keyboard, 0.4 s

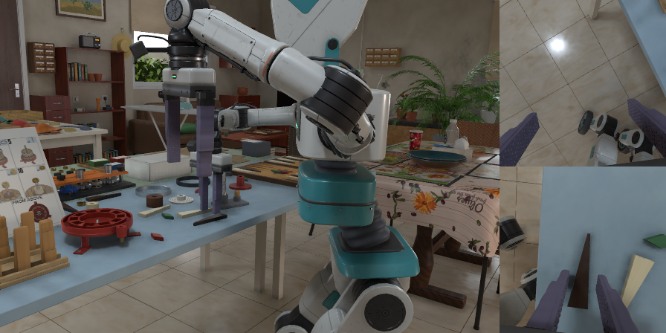R -107 385 1280, 0 100 0, -76 0 64, 39. L -108 155 796, 0 100 0, -51 0 86, 128. Base. Camera 427, 1 20 98, 100 -3 0

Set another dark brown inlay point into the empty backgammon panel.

R> a2 f22 s2 x3
